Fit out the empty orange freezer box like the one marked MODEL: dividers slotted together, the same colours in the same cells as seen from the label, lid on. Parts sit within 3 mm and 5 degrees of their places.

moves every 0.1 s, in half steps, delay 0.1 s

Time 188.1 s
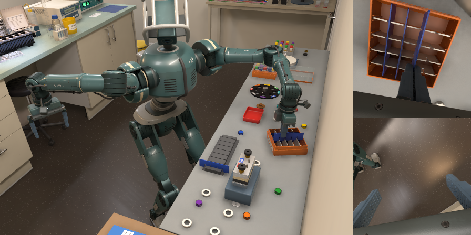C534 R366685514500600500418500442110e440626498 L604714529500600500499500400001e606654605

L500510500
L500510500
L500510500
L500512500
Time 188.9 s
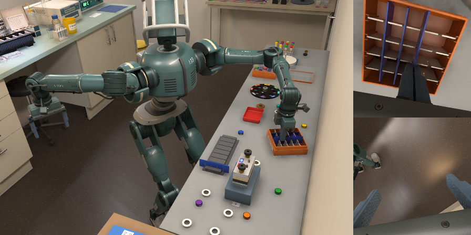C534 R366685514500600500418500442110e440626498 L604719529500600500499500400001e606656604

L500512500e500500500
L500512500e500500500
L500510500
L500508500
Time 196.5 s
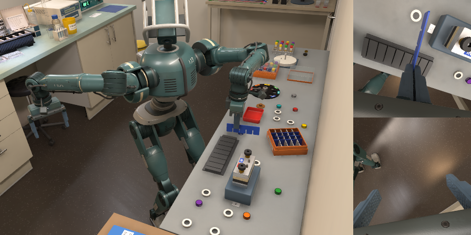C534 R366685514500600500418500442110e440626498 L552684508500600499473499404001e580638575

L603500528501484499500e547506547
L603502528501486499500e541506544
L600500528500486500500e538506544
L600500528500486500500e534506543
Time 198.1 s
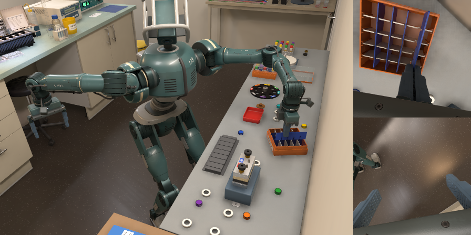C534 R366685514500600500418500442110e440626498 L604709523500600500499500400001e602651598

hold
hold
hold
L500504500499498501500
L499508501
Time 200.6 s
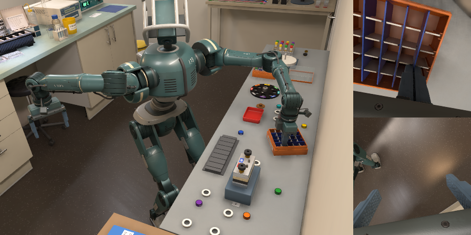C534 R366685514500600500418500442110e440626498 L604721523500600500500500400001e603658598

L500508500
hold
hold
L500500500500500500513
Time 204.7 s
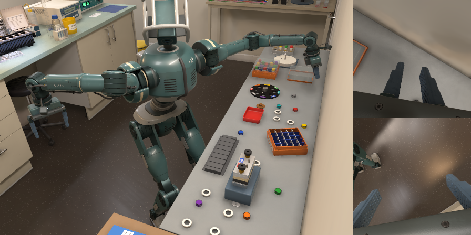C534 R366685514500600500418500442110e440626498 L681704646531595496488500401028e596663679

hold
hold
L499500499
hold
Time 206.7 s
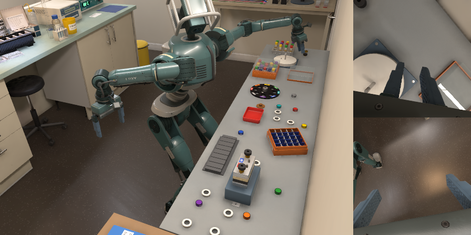C534 R428685514500600500440500420110e501626520 L688704738532595506519500402028e597664738

B496533537
B497530533
B498527529
B498523526
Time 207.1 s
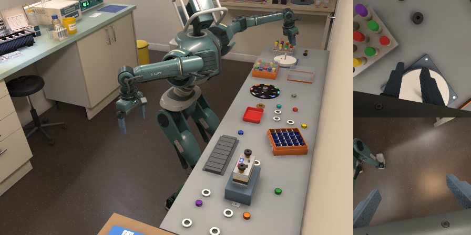C534 R449685519500600500449500414110e521626533 L684704769531595509529499404028e593664760

B498520522
B498516517
B499511512
B500506508
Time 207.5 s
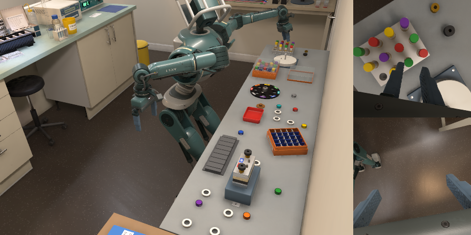C534 R461685522500600500454500411110e533626542 L679704787530595511535499406028e589664774

hold
hold
hold
hold
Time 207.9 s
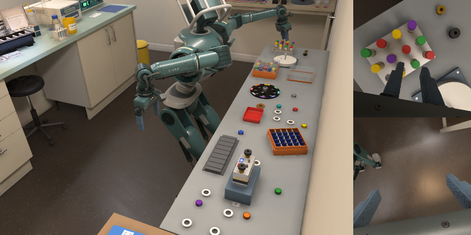C534 R462685522500600500455500411110e536626544 L679704789530595511536500407028e588664776

hold
L501504499
L504510498
L508520497500502500500
L510526495
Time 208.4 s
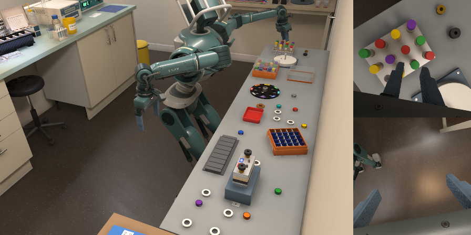C534 R462685522500600500455500411110e536626544 L679705789530595511536500407028e588664776

L510532495
L507536496501502499500
L504534498
L500528500500500500500
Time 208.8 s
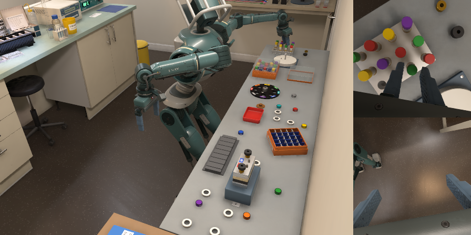C534 R463685522500600500455500411110e536626544 L681713788531594512535500406028e589664775

L500518500
L500510500
L500506500
L500502500
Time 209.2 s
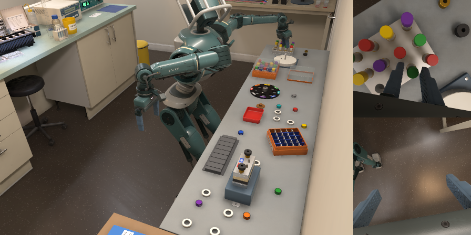C534 R463685522500600500455500411110e536626544 L681716788530595511535500406028e590664775

hold
L500498500500500500486
hold
L500500500
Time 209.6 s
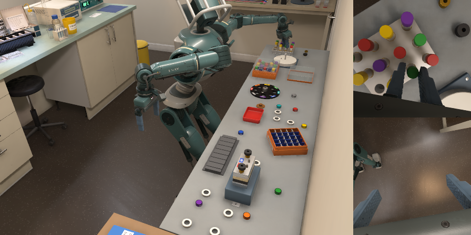C534 R463685522500600500455500411110e536626544 L681716788530595511535500406019e590664775

hold
L500498500
L500490500500500500495
L500480500
L500460500
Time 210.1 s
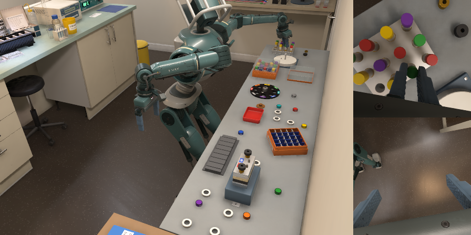C534 R463685522500600500455500411110e536626544 L681715788531595511535500406017e590664775

L500440500
L500426497
L500422494
L496432477
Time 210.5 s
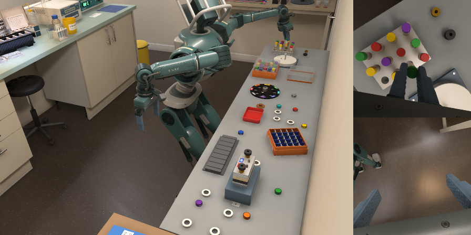C534 R463685522500600500455500411110e536626544 L681701787531595511535500406017e590663775

L494448456
L489468432
L485484411
L481496400500502500500
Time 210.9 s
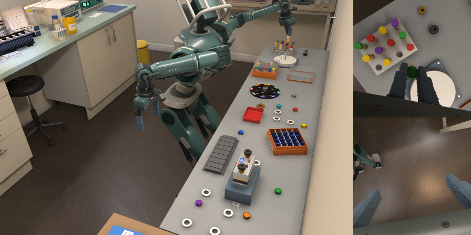C534 R463685522500600500455500411110e536626544 L679691776531594512535500406017e591662775

L481500394
L483502393
L483502393
L481502392
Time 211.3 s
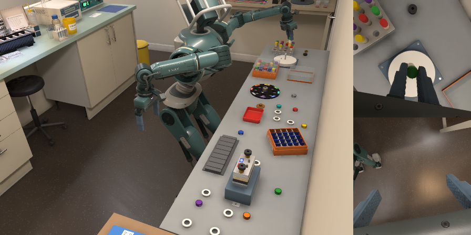C534 R463685522500600500455500411110e536626544 L676691753531594512534500406017e592662774

L481500392499502501500
L483500393
Re500500500 L483500396e539478473
L481500394
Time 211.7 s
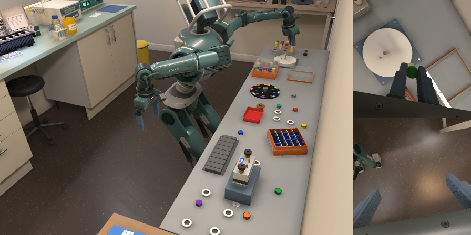C534 R463685522500600500455500411110e536626544 L672691729531594511534500406017e598660770

L483498393
L481502394
L483500396499502501500
L481498394e549472442
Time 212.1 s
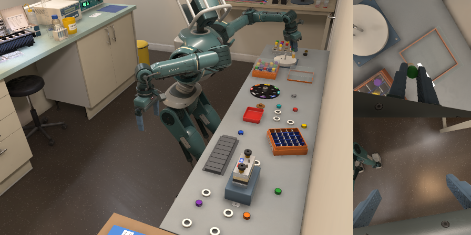C534 R463685522500600500455500411110e536626544 L668691706531595511533500406017e608654762

L483498393e549468433
L484498394
L484500394500502500500
L481500394
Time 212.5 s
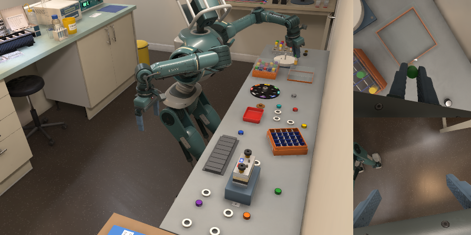C534 R463685522500600500455500411110e536626544 L664691682530595510533500405017e619648748

L481500394
L483500393e530478410
L484500394e523478409
L484498394
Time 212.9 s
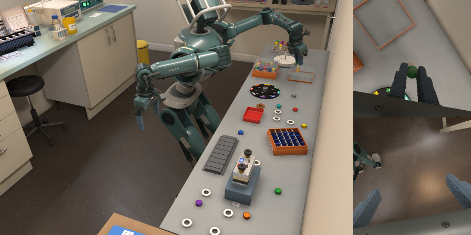C534 R463685522500600500455500411110e536626544 L660691658530595511532500405017e627644729

L483500396
L484500406
L486500418499502499500
L490500444
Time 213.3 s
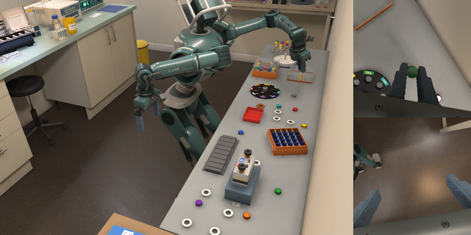C534 R463685522500600500455500411110e536626544 L656691637530595510532500405017e630642708

L495500468
L500500486
hold
L500500500
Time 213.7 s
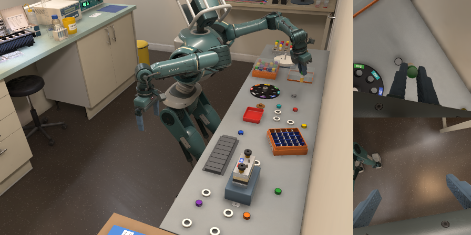C534 R463685522500600500455500411110e536626544 L655691630531595510531500405017e630642700

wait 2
B500498499
B501494497
B501490494
B501486491
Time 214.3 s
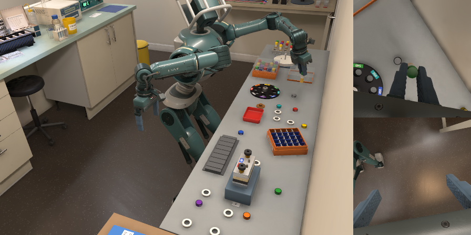C534 R462685522500600500455500411110e535626542 L655691629531595509531499405017e630642698

B502482489
B502479488
B502476486
B502473484
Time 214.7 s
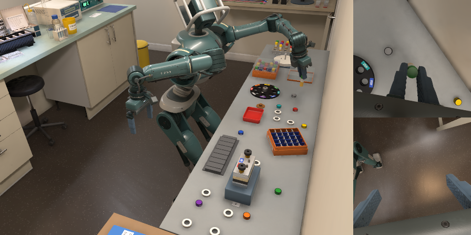C534 R455685516500600500452500412110e528626535 L651691617531595509528499404017e628642688

B503470482
B503467481
B503465480
B503464479
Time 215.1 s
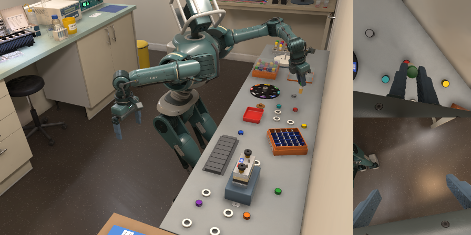C534 R442685508500600500447500415110e517626523 L643691598532595507523500403017e624642670

B503464478
B504463478
B504462478
B503462478
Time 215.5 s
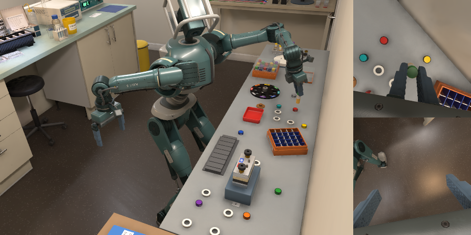C534 R426685498500600500442500419110e501626508 L633691575532595505516500401017e618642648

B503463478
B503464478
L500500500 B503465479
B503467480
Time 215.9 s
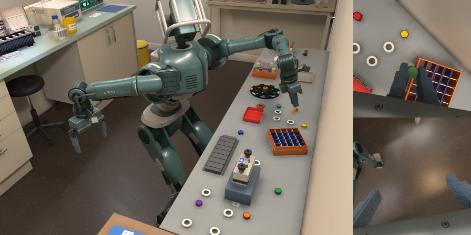C534 R408685490500600500437500423110e484626494 L620691552532595503509500400017e611642626

B503469482
B502472484
B502475485
B502478487
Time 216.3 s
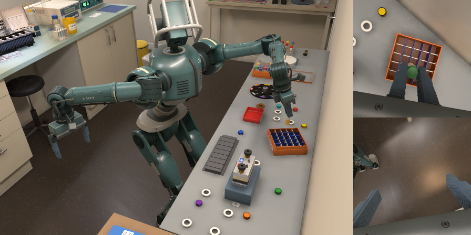C534 R394685483500600500432500426110e470626484 L608691534532595501504500400017e603642608

B502482489
B502486491
B501489494
B501493496
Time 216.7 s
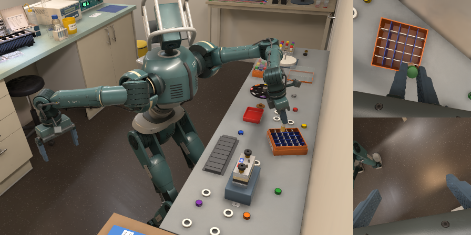C534 R384685480500600500430500429110e460626478 L601691523532595500500500400017e598642597

hold
hold
hold
hold
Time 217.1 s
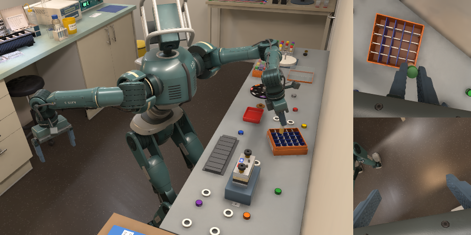C534 R383685479500600500429500429110e459626476 L599691521532595499500500400017e597642595

hold
L499508499
L497516497
L494526495
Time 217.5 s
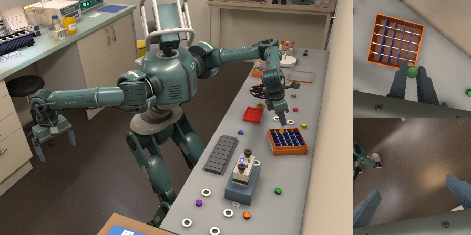C534 R383685480500600500429500429110e459626477 L599691521532595499500499400017e597642595

L494532495
L497528497
L499520499
L499510499
